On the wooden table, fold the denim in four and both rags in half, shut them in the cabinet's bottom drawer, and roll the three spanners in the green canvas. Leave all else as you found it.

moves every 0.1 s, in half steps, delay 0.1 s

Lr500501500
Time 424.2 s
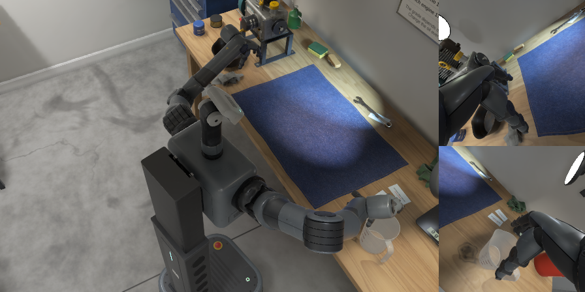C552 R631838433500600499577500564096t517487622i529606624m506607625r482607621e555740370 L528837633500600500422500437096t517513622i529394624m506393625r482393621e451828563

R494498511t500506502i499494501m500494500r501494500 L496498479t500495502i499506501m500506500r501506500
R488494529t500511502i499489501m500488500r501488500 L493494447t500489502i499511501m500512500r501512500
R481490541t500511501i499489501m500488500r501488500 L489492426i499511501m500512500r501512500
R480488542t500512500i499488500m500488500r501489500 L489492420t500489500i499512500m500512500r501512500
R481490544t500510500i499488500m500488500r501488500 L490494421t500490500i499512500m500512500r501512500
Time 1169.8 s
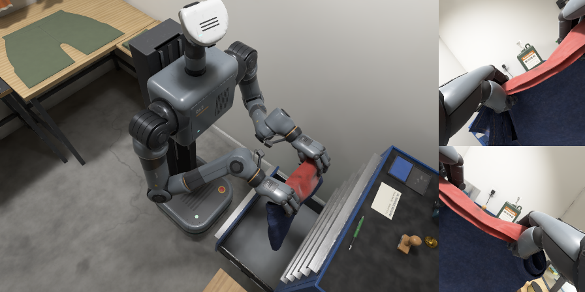C558 R570707327551579466560439449001t517544621i525562625m506561626r487551619e460739353 L597707359542579455440562551003t517457621i525438625m506437624r486442622e554736467

R500540500e498540501 L500542500e498540501
R500548500e495542503 L500548500e496542505
R498550501e493542504 L498550501e494542505
R498546501e496542502 L498546501e497542504
R500540500e500542500 L498540501e500542500
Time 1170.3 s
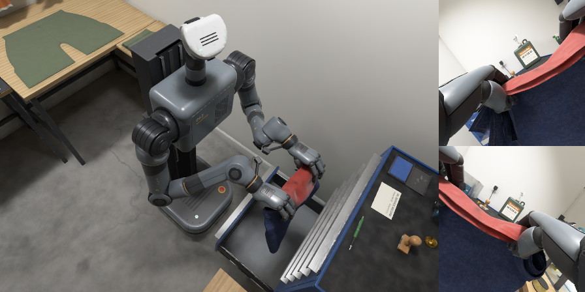C558 R570719327551579466560439449001t517544621i525562625m506561626r487551619e459749353 L597719359542579455440562551003t517457621i525438625m506437624r486442622e553747467

R500538500e502540499 L500538500e502540499
R500538500e502540499 L500538500e502540499
R498538501e502542499 L500540500e502540499
R500540500e500542500 L498540501e500542500
R500542500e500540500 L498542501e498540501
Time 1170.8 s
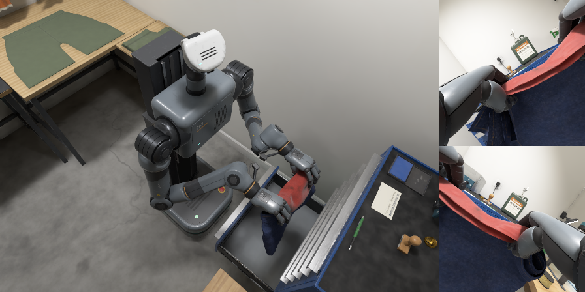C558 R570731327551579466560439449001t517544621i525562625m506561626r487551619e459761353 L597731359542579455440562551003t517457621i525438625m506437624r486442622e553759467

R500540500e500540500 L500540500e500540500
R499538503e502540499 L500538500e502540499
R499538503e500540500 L501538502e500540500
R500540500e500542500 L499540503e500540500
R500540500e503542501 L498538501e502542499
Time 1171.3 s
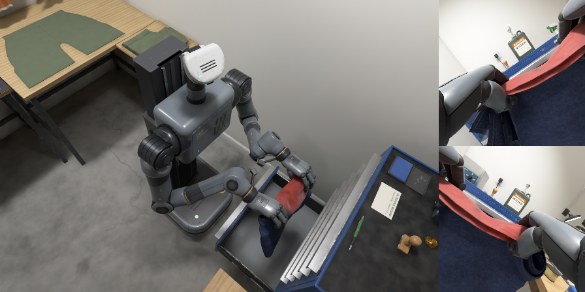C558 R570742327551579466560439449001t517544621i525562625m506561626r487551619e458772353 L597742359542579455440562551003t517457621i525438625m506437624r486442622e553770468

R500542500e500542500 L500542500e500542500
R500540500e500540500 L500542500e500542500
R498540501e500542500 L500540500e500540500
R498538501e502542499 L498538501e502540499
R500542500e500542500 L500542500e500542500
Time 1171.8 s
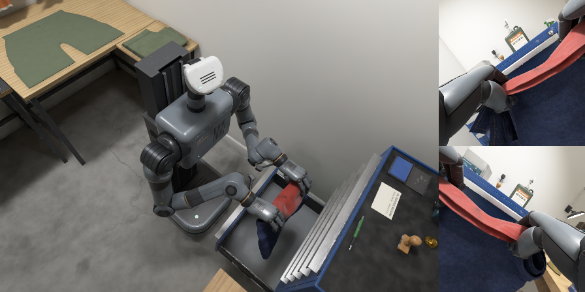C558 R570754327551579466560439449001t517544621i525562625m506561626r487551619e459786353 L597754359542579455440562551003t517457621i525438625m506437624r486442622e553783468

R500542500e500542500 L500542500e500542500
R500538500e502540499 L500538500e501540497
R500536500e502540499 L498536501e501540497
R500540500e500540500 L498540501e500540500
R498540501e500542500 L500540500e500540500
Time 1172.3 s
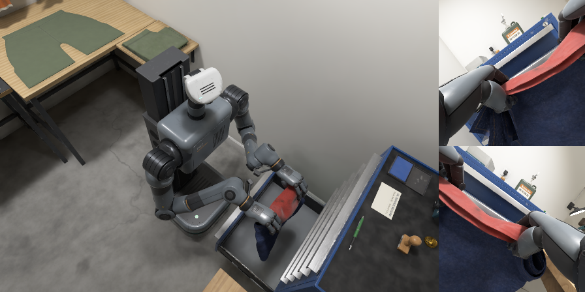C558 R570764327551579466560439449001t517544621i525562625m506561626r487551619e459795353 L597764359542579455440562551003t517457621i525438625m506437624r486442622e553792467

R498542501e498542501 L500542500e500542500
R500542500e500542500 L500542500e500542500
R500542500e500542500 L500542500e500542500
R500540500e500542500 L500540500e502540499
R500538500e500542500 L498538501e502540499
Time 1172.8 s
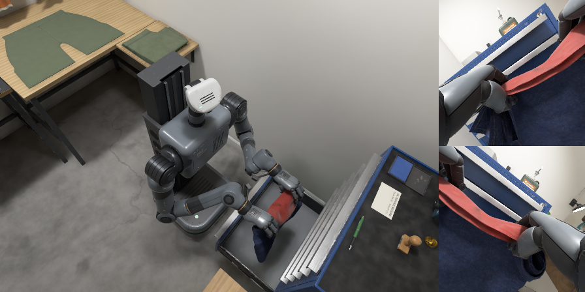C558 R570777327551579466560439449001t517544621i525562625m506561626r487551619e458808353 L597777359542579455440562551003t517457621i525438625m506437624r486442622e553806468

R500538500e502540499 L498538501e502540499
R498538501e500540500 L500538500e500540500
R498540501e500540500 L500540500e500540500
R500540500e500542500 L500540500e500542500
R500540500e500542500 L500540500e500540500
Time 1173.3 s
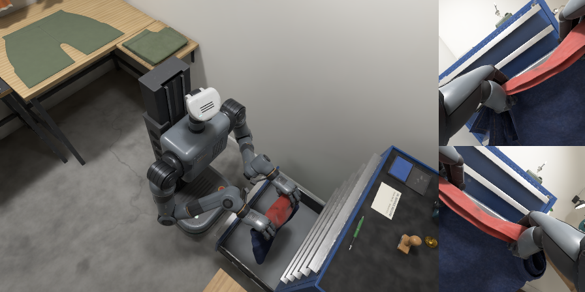C558 R570787327551579466560439449001t517544621i525562625m506561626r487551619e458817353 L597787359542579455440562551003t517457621i525438625m506437624r486442622e553815467

R500540500e500542500 L500540500e500540500
R500540500e500540500 L498538501e500540500
R500536500e502540499 L498536501e502540499
R500532500e506540499 L500532500e504540495
R500524500e510538497 L500526500e507538492
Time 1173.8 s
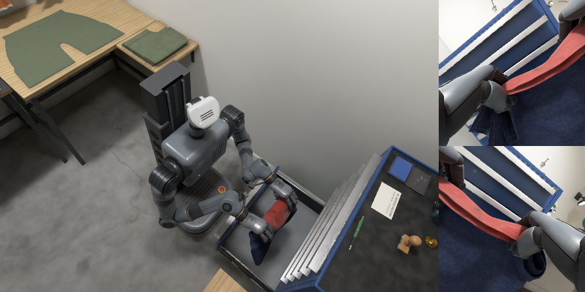C558 R570798327551579466560439449001t517544621i525562625m506561626r487551619e459828353 L597798359542579455440562551003t517457621i525438625m506437624r486442622e553826467

R498518501e505526497 L500518500e504526495
R498512501e500514500 L500510500e502514499
L498506501
R500504500
hold
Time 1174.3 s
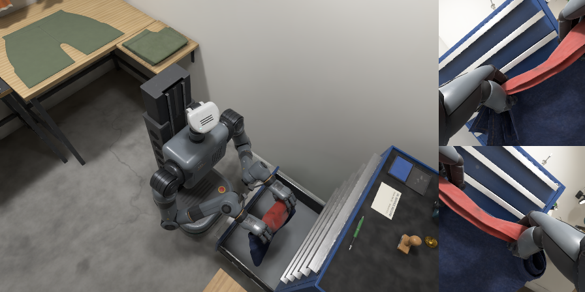C558 R570802327552579466560439449001t517544621i525562625m506561626r487551619e460834353 L597802359542579455440562551003t517457621i525438625m506437624r486442622e554832466

L500500500
hold
hold
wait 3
R500502500 L500502500
R500512500e502514499 L500512500e500514500
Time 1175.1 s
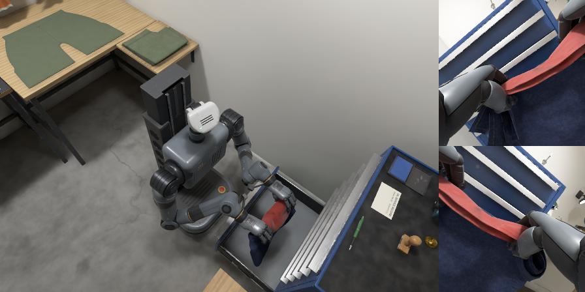C558 R570803327551579466560439449001t517544621i525562625m506561626r487551619e460834353 L597803359542579455440562551003t517457621i525438625m506437624r486442622e554832467

R500528500e502532499 L500530500e502532499
R500544500e500542500 L500544500e498542501
R500552500e493544504 L500552500e496544505
R498550501e493542504 L498550501e497542506
R498542501e498542501 L498542501e499540503
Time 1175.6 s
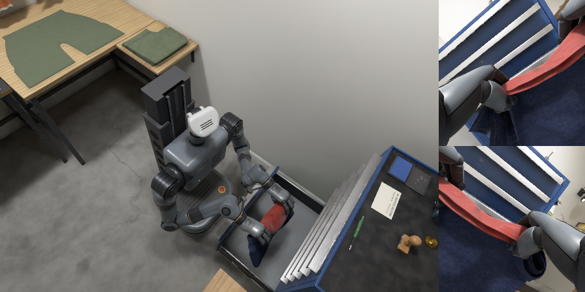C558 R570812327551579466560439449001t517544621i525562625m506561626r487551619e459842353 L597812359542579455440562551003t517457621i525438625m506437624r486442622e553840467

R500540500e502540499 L500540500e500542500
R500536500e504540498 L500536500e501540497
R500526500e509540495 L500528500e505540493
R500512500e510524497 Le507524492
R500502500
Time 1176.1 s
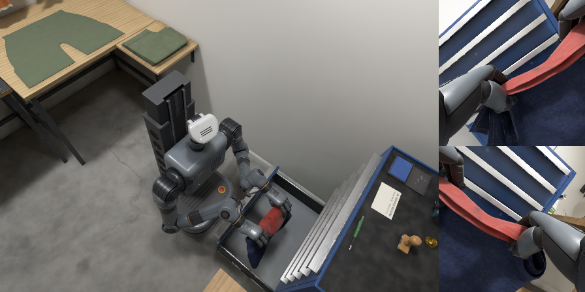C558 R570822327552579466560439449001t517544621i525562625m506561626r487551619e459854353 L597822359542579455440562551003t517457621i525438625m506437624r486442622e554851467

hold
hold
hold
hold
hold
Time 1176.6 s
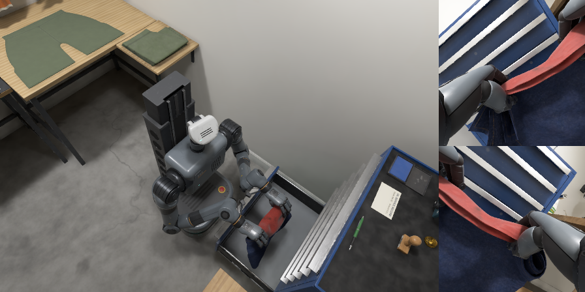C558 R570823327551579466560439449001t517544621i525562625m506561626r487551619e460854353 L597823359542579455440562551003t517457621i525438625m506437624r486442622e554852466

hold
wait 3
R516506509 L516506509
R532510517499500498500 L532512517499500498500
R538512521 L538514521
R537512519499500498500e521494484 L535514520499498498500
